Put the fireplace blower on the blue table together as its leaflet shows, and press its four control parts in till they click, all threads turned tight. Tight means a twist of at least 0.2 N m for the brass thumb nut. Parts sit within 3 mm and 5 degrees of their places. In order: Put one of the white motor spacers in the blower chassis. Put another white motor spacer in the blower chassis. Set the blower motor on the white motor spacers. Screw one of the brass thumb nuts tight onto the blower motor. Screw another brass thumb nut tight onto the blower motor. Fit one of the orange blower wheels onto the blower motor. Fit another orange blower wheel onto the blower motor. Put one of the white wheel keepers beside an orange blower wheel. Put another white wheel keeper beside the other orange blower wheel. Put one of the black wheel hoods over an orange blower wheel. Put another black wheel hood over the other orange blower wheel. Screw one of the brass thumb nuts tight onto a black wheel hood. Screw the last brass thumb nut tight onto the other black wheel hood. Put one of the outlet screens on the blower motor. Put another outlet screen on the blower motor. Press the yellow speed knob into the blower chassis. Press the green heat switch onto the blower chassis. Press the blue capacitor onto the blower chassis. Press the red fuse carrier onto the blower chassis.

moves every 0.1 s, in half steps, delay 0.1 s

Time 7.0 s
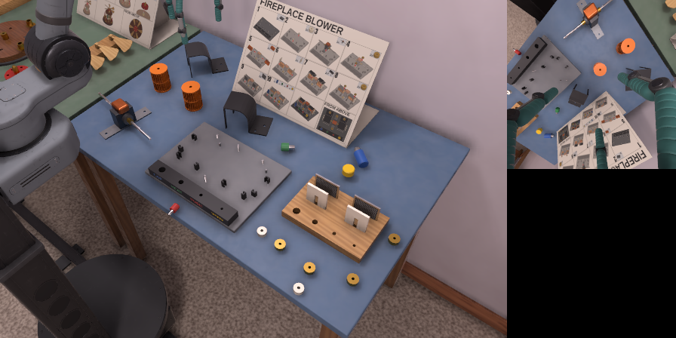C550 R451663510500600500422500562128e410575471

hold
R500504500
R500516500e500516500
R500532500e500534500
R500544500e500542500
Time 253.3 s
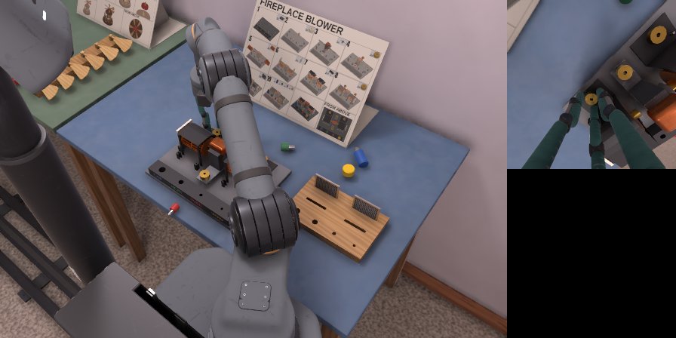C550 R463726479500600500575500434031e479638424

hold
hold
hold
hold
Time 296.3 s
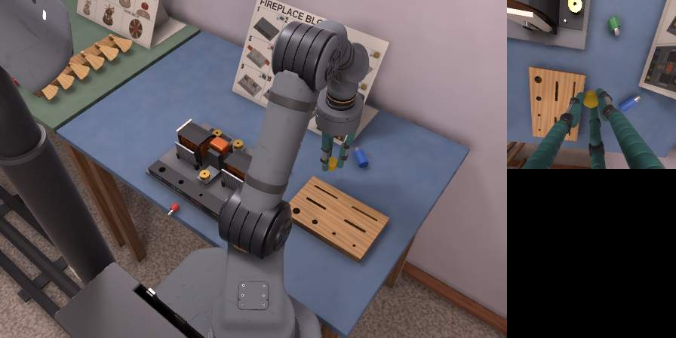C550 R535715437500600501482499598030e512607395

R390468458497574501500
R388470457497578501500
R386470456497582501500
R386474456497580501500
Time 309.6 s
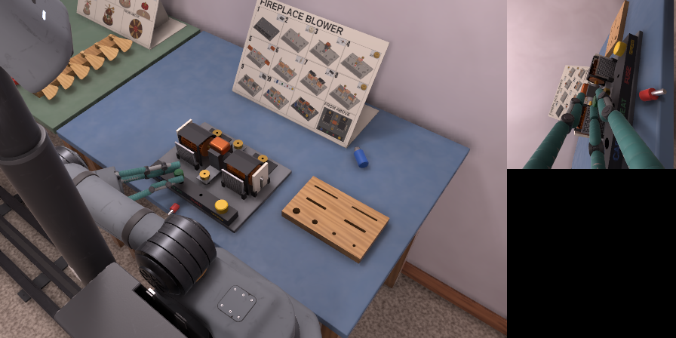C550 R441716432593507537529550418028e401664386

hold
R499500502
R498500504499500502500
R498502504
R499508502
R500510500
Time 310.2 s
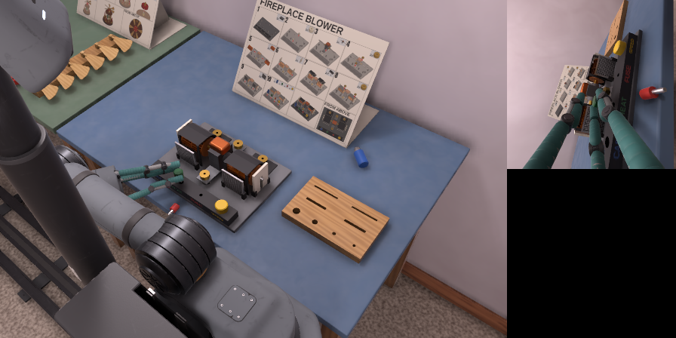C550 R440716433593508537529550418028e401664386

R500510500
R498512499
R498512499
R498508499
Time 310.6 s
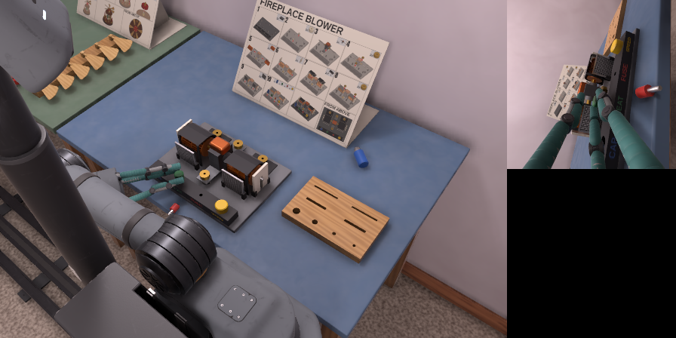C550 R440718433593507537529550418028e401666387

hold
hold
hold
R500504500
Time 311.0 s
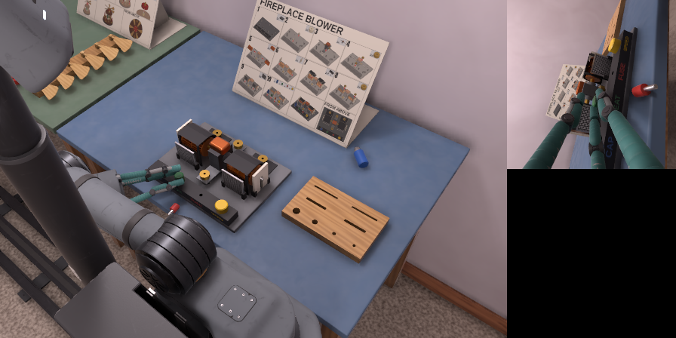C550 R440719433593507537529550418028e401667386

R500508500
R500510500
R500510500
R498508499
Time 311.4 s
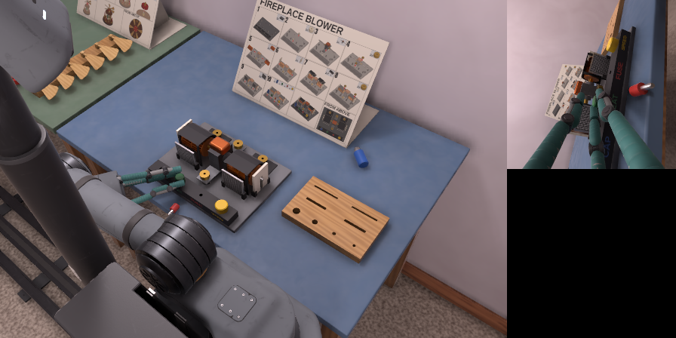C550 R440721433593507537529550418028e401669387

R498512499499500502500
hold
hold
R498504499
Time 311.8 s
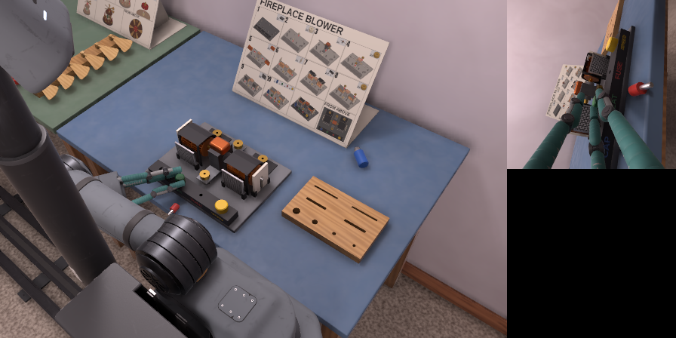C550 R441721433593507537529551419028e401670387

R498500499
hold
R496498498499500502512
hold
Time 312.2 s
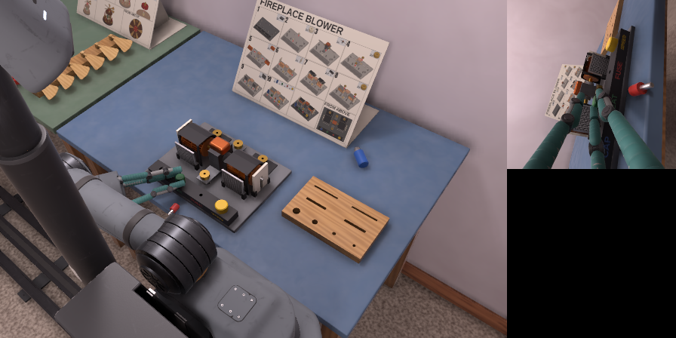C550 R441721433593508537529550418028e401669387

R496496498
hold
hold
hold
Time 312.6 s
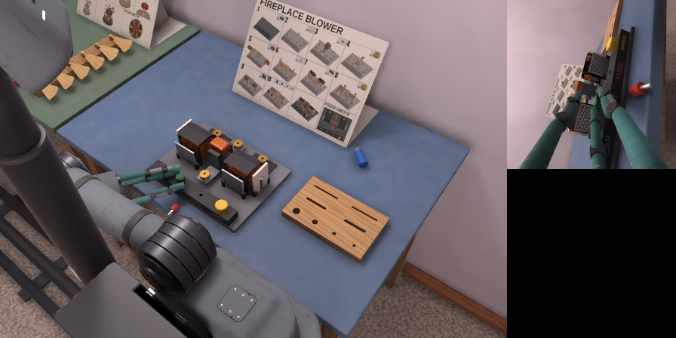C550 R440721433592508537528550418040e401668386

hold
hold
R494478498
R493454497
R522442500503500503500
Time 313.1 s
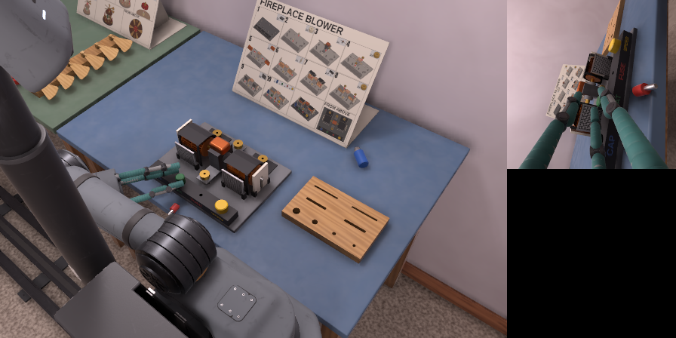C550 R439717433592508537528550418040e401666386

R564442508505500509500
R596450515512502518500
R608460517516504529500
R611464519520508539500e586380521
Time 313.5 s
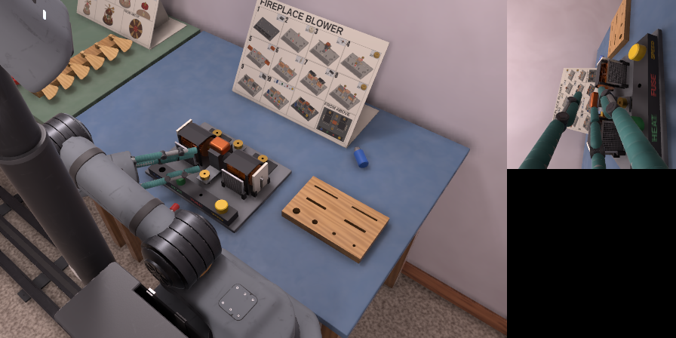C550 R452707434591514538525556421040e407646389

R614464518525512548500e605376510
R613466515528516553500
R614468518530520558511
R613474520530526563500
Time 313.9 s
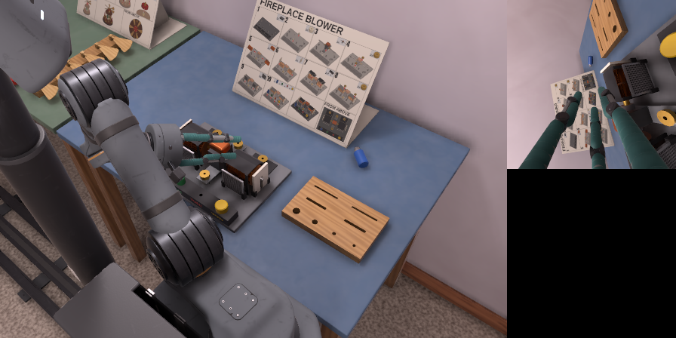C550 R476699438585538537497573432040e430619392

R610480516528532566500
R609486516525536565500
R606494517521538563500
R603502518519542562500
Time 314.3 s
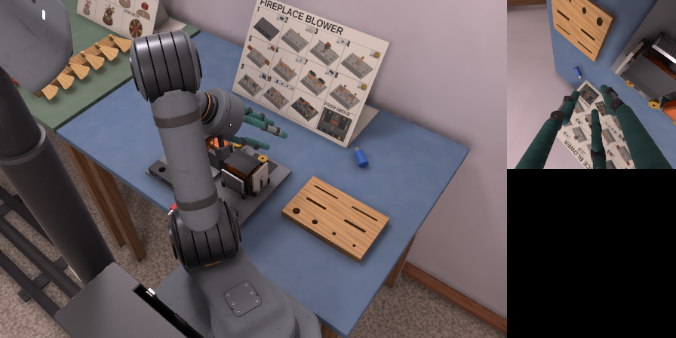C550 R504695442563572529441569459051e463601383

R603508518515544561500
R609514520510546559500
R613522520506548557500
R613528520503546554500
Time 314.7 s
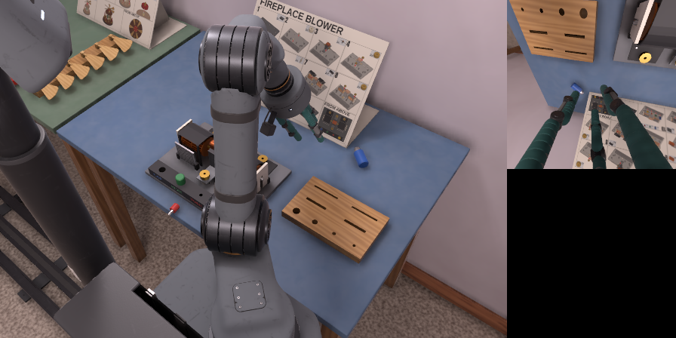C550 R527697446535592520407537492051e488598382

R611532519501542548500
R610532518497538542500
R608534517496532535500
R606536517496522524500
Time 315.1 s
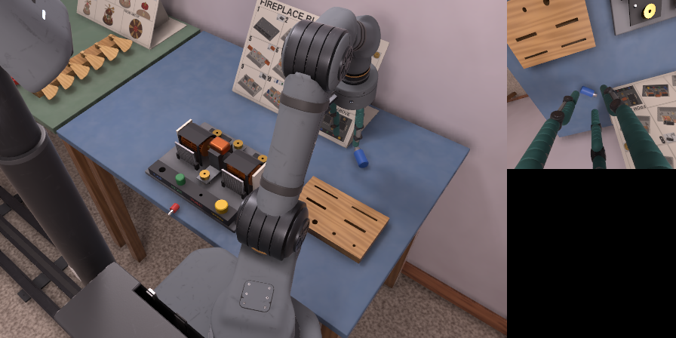C550 R552703450507599512403504524051e518605393

R597536517497514516500
R562540513
R528540510501502503500
R504524506
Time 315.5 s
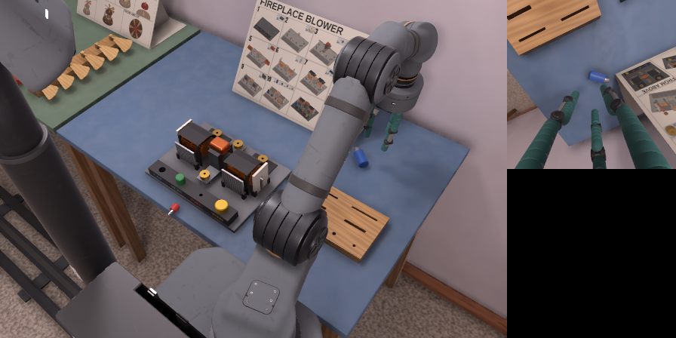C550 R570710453498599510406495533051e539618400

hold
R498502499
hold
hold
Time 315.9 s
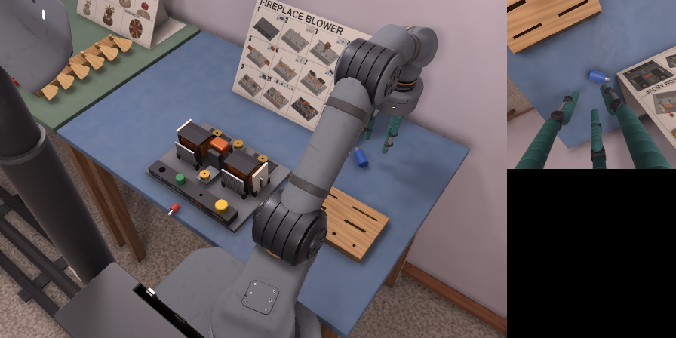C550 R571712454498599510406495533051e540620401

hold
hold
R497502501
hold
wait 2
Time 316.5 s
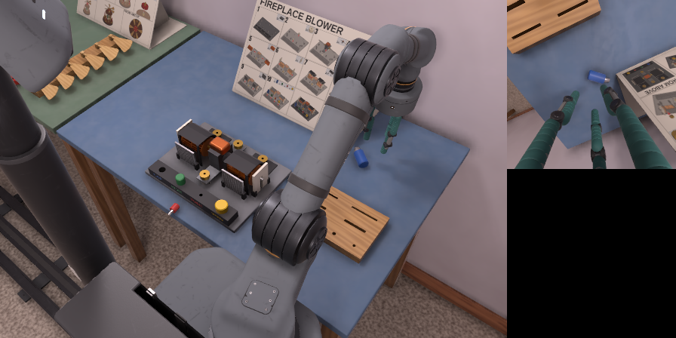C550 R570712454498599510406495533051e540620402

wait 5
R503498499
hold
hold
hold
R492514499
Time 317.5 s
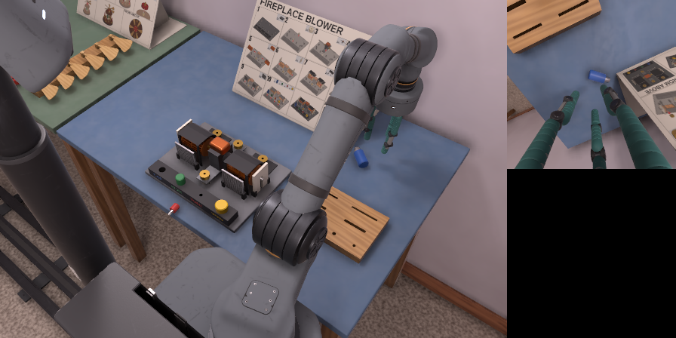C550 R571712454498599510406495533051e540620401

R483526495
R479532493498500499500
R481534494
R483538495
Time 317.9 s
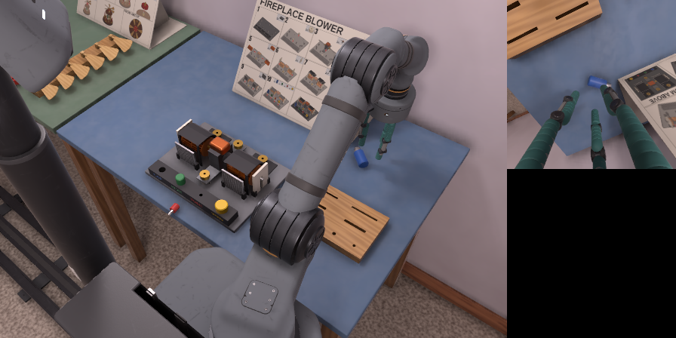C550 R567718453498600510406495533051e539620402

R483538495
R484538497
R487538499
R492536499
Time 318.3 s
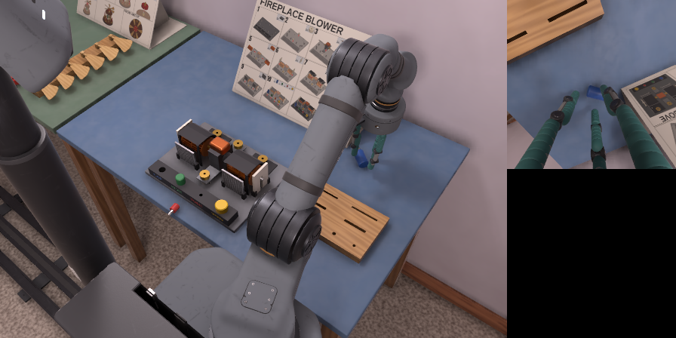C550 R563726452498600509406495533051e538621404

R496530500500500500471
R497518501
R500508500
R500502500
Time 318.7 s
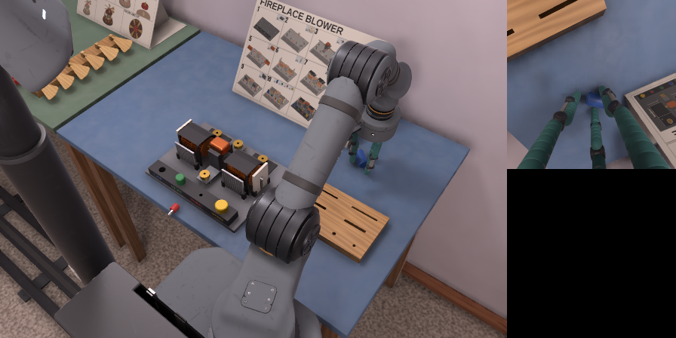C550 R563732452498600509406495533041e538624406

hold
hold
hold
hold
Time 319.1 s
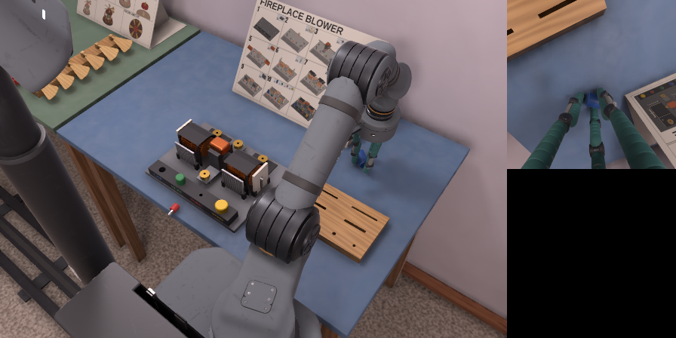C550 R563732452498600509406495533032e538624406

hold
R496476498
R486452498500498500500
R450440496501488498500
